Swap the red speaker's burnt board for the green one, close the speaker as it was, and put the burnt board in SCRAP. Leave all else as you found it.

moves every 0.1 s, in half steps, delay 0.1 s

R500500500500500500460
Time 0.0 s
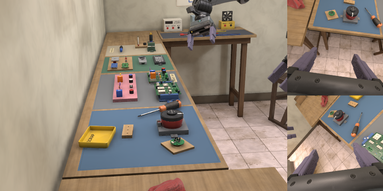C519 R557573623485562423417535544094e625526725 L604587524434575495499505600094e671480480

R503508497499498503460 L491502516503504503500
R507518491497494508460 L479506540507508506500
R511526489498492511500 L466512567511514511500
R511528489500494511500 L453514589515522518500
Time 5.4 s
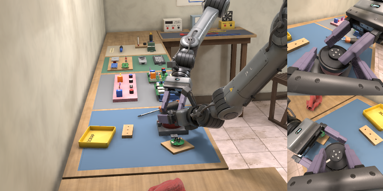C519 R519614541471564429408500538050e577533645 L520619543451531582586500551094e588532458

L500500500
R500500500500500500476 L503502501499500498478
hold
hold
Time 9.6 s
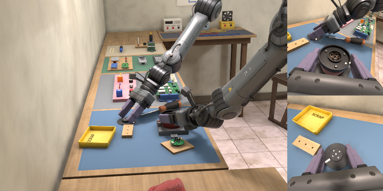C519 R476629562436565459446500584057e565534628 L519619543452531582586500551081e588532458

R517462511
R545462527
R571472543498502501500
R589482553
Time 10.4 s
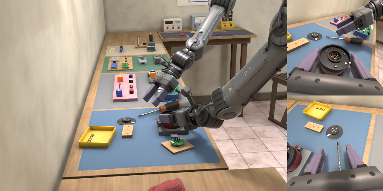C519 R505618579435565460447501585057e589529656 L519619543452531582586500551081e588532458

R584488551500502500500e560468549
R570490541
R550492530
R526496516 L500500500500500500500
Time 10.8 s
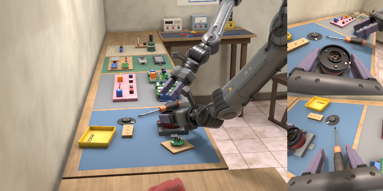C519 R520616589435565460448501585057e599523665 L519619543452531582586500551081e588532458

hold
hold
hold
R499520503501504502500
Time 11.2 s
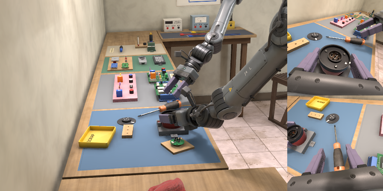C519 R521615589435565460448501585057e599522666 L520619543452531582586500551081e588532458

R499542503501506502500
R499552498
R498550501500502500500 L500500500
R501540502
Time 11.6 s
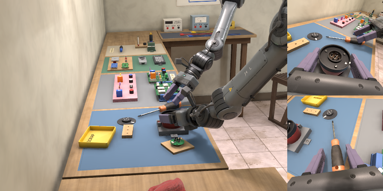C519 R521626590433564462451500587057e599527659 L519619543452531582586500551081e588532458

R502528499
R500514500
hold
hold
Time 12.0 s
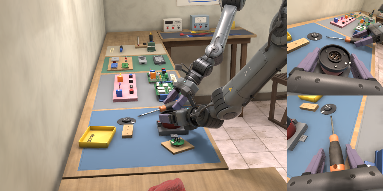C519 R521629590433564462451500587057e598529656 L519619543452531582586500551081e588532458

hold
hold
hold
R501500502
hold
hold
hold
R500500500500500500468 L500500500500500500513
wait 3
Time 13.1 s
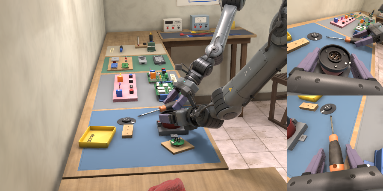C519 R521629590433564462451500587046e598528657 L520619543452531582586500551081e588532458

hold
hold
R500492500 L504488494
R500474500 L512468480
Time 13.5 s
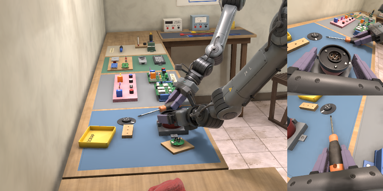C519 R521629590433565462451500587034e598528657 L520619543452531582586500551094e588531457

R499450498497500499500 L511450468498502505500
R500424494497500497500 L504436466497508514500
R496412484488498485500 L487428473493518526500
R495414465474496465500 L471430481489526539500e455458451
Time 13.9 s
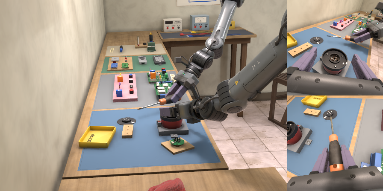C519 R522617589436566461451503587034e599522667 L521607537453530583588507547094e589524444

R492424452467496453500 L456434487488530546500e429454461
R493440445463494448500 L451438491487532550500e416450473
R495446438466494445500 L456446491489532547500e415450482
R491438428474494439500 L461454494489528543500e415448490
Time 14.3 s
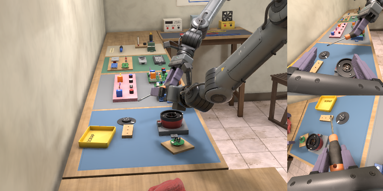C519 R521601578462572442456541580034e587517672 L512593534463524590587542524094e573513437

R488430421494494442500 L473466496493520531500e432458497
R484426416517494450500 L486484497497510514500
R486428420537492462500 L499500498
R482432427552490473500
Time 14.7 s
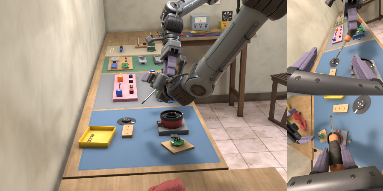C519 R519586561494583444472553580034e562523657 L507587533470522593580559511094e564508437

R480440439552490484500e329468365
R484454455539492491500e341420406
R489472478530494495500e372404443
R494488496516498498500e431440471
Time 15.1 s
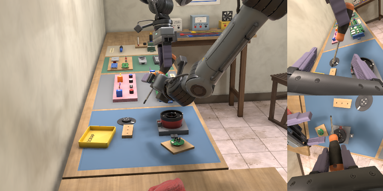C519 R515575550506596474471527592034e530509635 L507587533470522593580558512094e564508437

R497496499
hold
hold
hold
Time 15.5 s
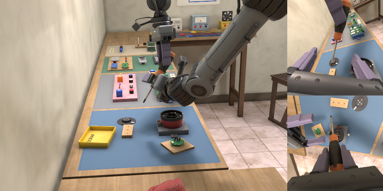C519 R515574550506597478471523593034e528507635 L508587533470522593580558512094e564508437

hold
hold
R499500498
hold
hold
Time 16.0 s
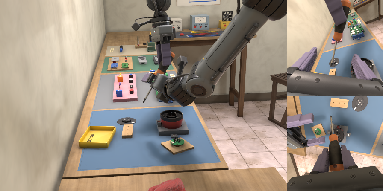C519 R515574549506597478471523593034e527507634 L508587533470522593580558512094e564508437

hold
L494504517500500500460e488502513
L490508534498500501460e473506525
L485510544498500501460e467508532
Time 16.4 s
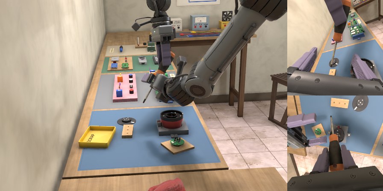C519 R515574549506597478471523593034e528507634 L506588536470523593580558511092e561509439

L486510542498500501460e472508532
L488508535499500503460e477508530
L491506525501500502467e483506524
L496504512500500500500
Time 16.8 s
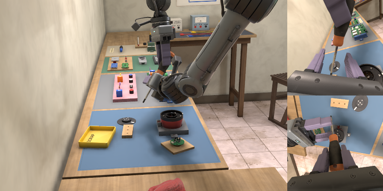C519 R515574549506597478471523593034e528507634 L504590544470523593580559511054e556511446

hold
hold
hold
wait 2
L500500500500500500470
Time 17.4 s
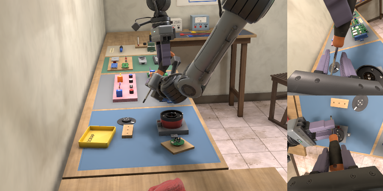C519 R515574549506597478471523593034e528507634 L504590545470523593580559511030e556511446

hold
hold
hold
hold
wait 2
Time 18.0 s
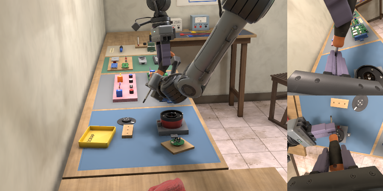C519 R515574549506597478471523593034e528507634 L504590545470523593580559511005e556511446

hold
R500498500501500497500
hold
hold
hold
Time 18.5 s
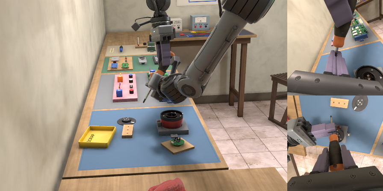C519 R515574549507597478471522593034e527507634 L504590545470523593580559511005e556511446

R500500500500500500512
hold
hold
hold
hold
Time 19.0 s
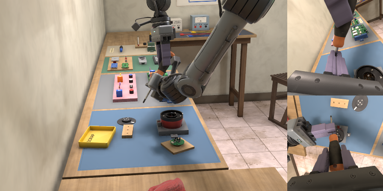C519 R515574549506597478471523593046e527507634 L504590545470523593580559511005e556511446

hold
L501500502502498495500
L507502502504496488500
L514504503506494478500
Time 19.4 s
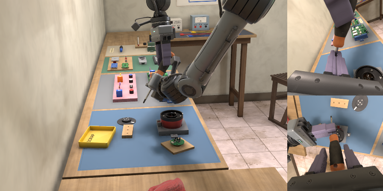C519 R515574549507597478471522593046e527507634 L504590545470523593582556513005e556511446

L520504503509492468500
L524504506511492461500
L526502507512490459500
L528498511514490460500
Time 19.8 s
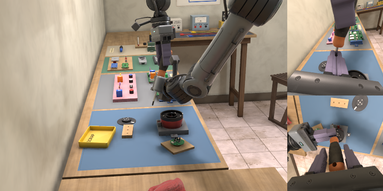C519 R515574549507597478471523593046e527507634 L509591546470524592593530522005e560512444

L528498511513490461500
L523496508510492466500
R500500500 L517494506509494473500
L512496504506496483500
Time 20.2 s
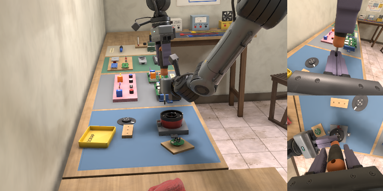C519 R515574549507597478471523593046e527507634 L514590548470523593595504530005e563514443

L505498502
hold
hold
hold
R500500500500500500474
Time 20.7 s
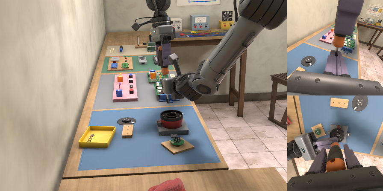C519 R515574549507597479471522593046e527507634 L515590548470523593595500530005e564514443

hold
hold
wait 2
L500500500
hold
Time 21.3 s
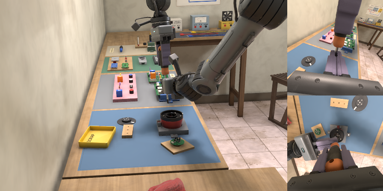C519 R515574549507597479471522593033e527507634 L515590548470523593595501530005e564514443

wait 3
R500502500 L500502500500500500540
R500504500e494492502 L500504500500500500540
R500504500e491486504 L500504500500500500540
R500504500e491486504 L498504501500500500540
R500504500e493488503 L500504500500500500540
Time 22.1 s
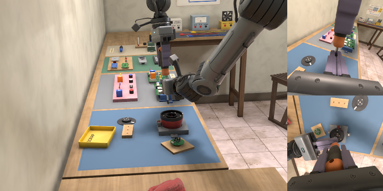C519 R515575549507597479471522593033e526505635 L515591548470523593595501530014e564514443

R500504500e493488503 L502504499500500500540
R500504500e493488503 L500504500500500500540
R498502501501508497500e490486502 L501506497500500500540
R499502498505544490500e478470498 L507508480500500500540
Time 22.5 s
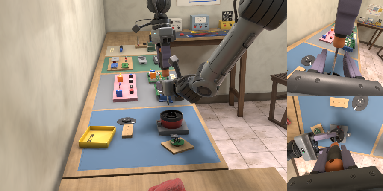C519 R515576549507597479472522593033e524502635 L515592548470523593595501530056e564515444

R499502496509582484500e466450494 L514516460499498498531
R496500495510600481500e468454485 L520536451497490497500
R493502494512606480500e476468477 L524556458492480497500
R494506491514606482500e481478469 L523574482492474497500
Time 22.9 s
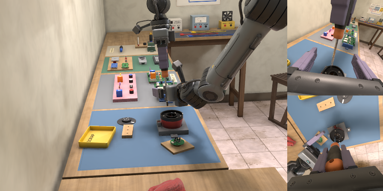C519 R514577549506598481533516593033e518493632 L518598540466525591594500535094e570516442

R492506490515606483500e484484465 L514580503491472495500
R490506491515608488500e485486463 L505574517492480497500
R491508488515608490500e486482458 L495560519496490500500
R494508485514606492500e484476453 L491542516497496499500
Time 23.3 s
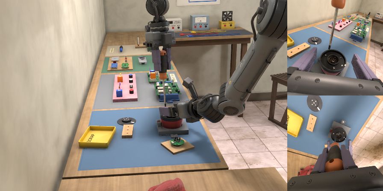C519 R513578546504599488592501540033e515490623 L521614541453531582587500550094e576526453

R499510486515606494500e486476448 L492526512499498498500
R505512485516608496500e490482446 L496512506
R505510485514608499500e491476443
R503506490509608501500e497492465
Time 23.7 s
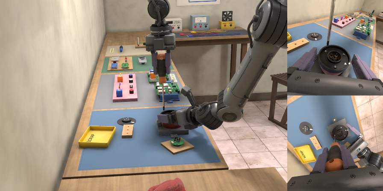C519 R513581543502600497592497461033e512485611 L520619543452531582586499551094e576528457

R500502496503602501500e499496487
R501504502500564500500
R500500500500522500500
hold
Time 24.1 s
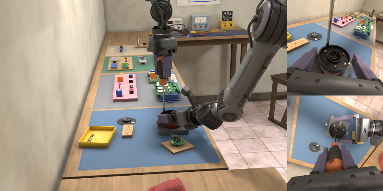C519 R513582542500600500555500417033e512485610 L520619543452532582586500551094e576528457

hold
L500500500500500500478
hold
hold
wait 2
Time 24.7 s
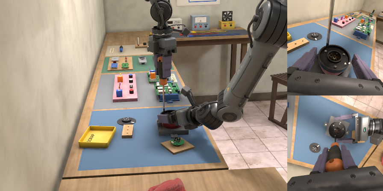C519 R513582542500600500555500417033e512485610 L520619543452532582586500551087e576528457

hold
hold
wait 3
R500516500
R500532500498492501500e503508497
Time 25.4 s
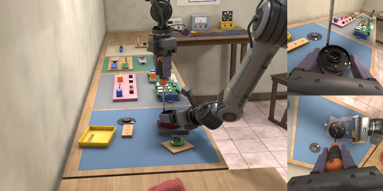C519 R513582542500600500555500417033e513486610 L520619543452532582586499551081e576528457

R500524500498450501500e496490495
R498506501498406501500e489472489
R500506500498386501500
R502506499498382501500
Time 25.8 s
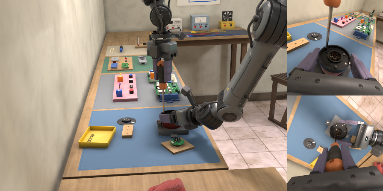C519 R513585542501600499587498451033e511481607 L520619543452532582586499551081e576528457

R502506499498380501500e491462476
R502504499498380501500
R502504499498380501500
R504504499498382501500e497460469
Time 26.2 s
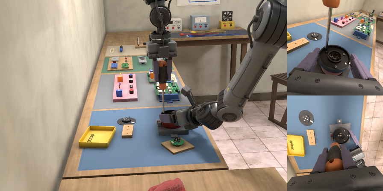C519 R512586542502600499593499538033e509473602 L520619543452532582586500551081e576528457

R504504499500382500500
R504504499500380500500e501476474
R503504501499380498500e501498491
R503504501499380498500e501510504
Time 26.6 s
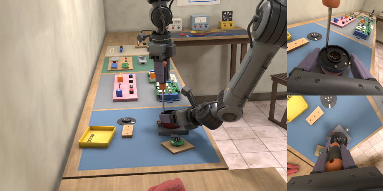C519 R513586542501600501529499596033e509467597 L520619543452532582586500551081e576528457

R503504501499382498500e501510504
R503504501499382498500e501508502
R503504501499380498500e500500496
R505504502500380500500e500496496
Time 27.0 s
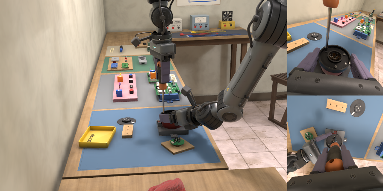C519 R513586542501600501435500576033e509468597 L520619543452532582586500551081e576528457

R503504503500382500500e500498496
R503504503502382499500e501498497
R501504504502380499500e500496496
R501504504502380499500e500498496
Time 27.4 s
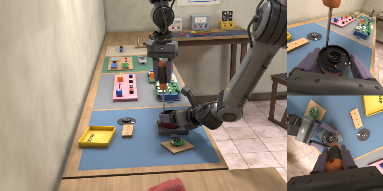C519 R513586542499600501400499508033e509466596 L520619543452532582586500551081e576528457

R501504504502382499500e500500500
R501504504502390499500e500496500
R500504504502430499500
R499504503502474499500
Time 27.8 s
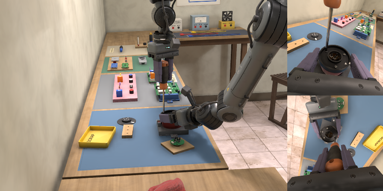C519 R513586542499600500427499432033e509465596 L520619543452532582586500551081e576528457

hold
hold
R501496504e500504504
R501490504500508500500e498514518
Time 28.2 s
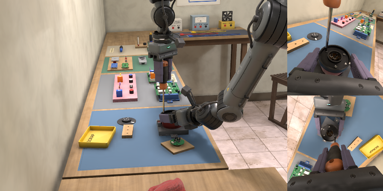C519 R513585542499600500430499428033e509466596 L520619543452532582586500551081e576528457

R501490502500550500500e499530526
R499494498500594500500
R499498498500614500500
R499498498500618500500
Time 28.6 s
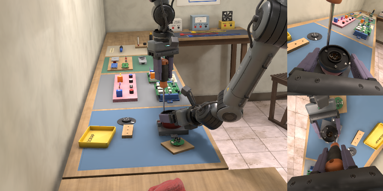C519 R513584542499600501402500479033e510473602 L520619543452532582586500551081e576528457

R500500500502618499500
R500500500502618499500e507530512
R500500500501618502500
R499500498501618502500
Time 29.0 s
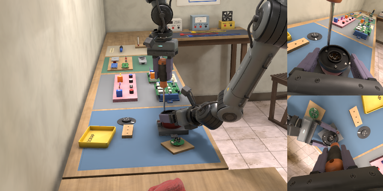C519 R513584542501600502416500554033e511480606 L520619543452532582586500551081e576528457

R499500498500618500500
R498500501500618500500e510528513
R498500501500618500500e506518510
R498500501500618500500e501506504
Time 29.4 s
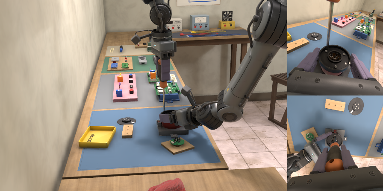C519 R513584542502600501501499600033e513487609 L520619543452532582586500551081e576528457

R500500500500618500500e500502504
R500500500502618499500e499498503
R500500500502618499500
R500498500500618500500e503508507
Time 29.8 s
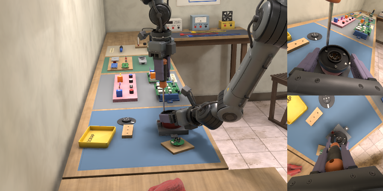C519 R513584542502600500579499562033e513488610 L520619543452532582586500551081e576528457

R503500501500618500500e504508509
R498500501501618502500e501502504
R500500500500618500500e504508505
R500498500500618500500e502508506
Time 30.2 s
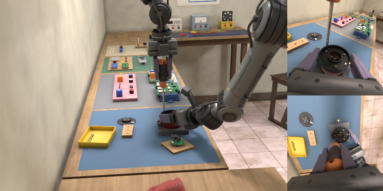C519 R513584542501600499599499488033e514489611 L520619543452532582586500551081e576528457

R501500502500618500500e503508503
R500502500500610500500
R500510500500568500500
R500516500500516500500
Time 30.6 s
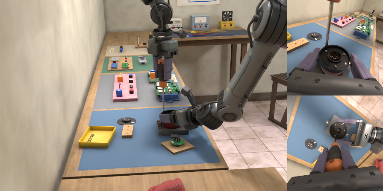C519 R513584542500600498559499419033e516493612 L520619543452532582586500551081e576528457

R500510500500454500500
R500506500500406500500e486472491
R500506500500386500500
R502506499500380500500
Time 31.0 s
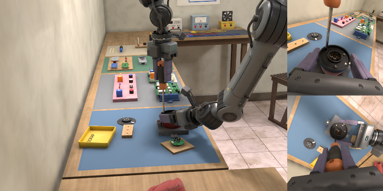C519 R513586542501600499587499451033e513488610 L520619543452532582586499551081e576528457

R502506499498380501500
R503506501498380501500
R502506499498380501500
R502506499500378500500
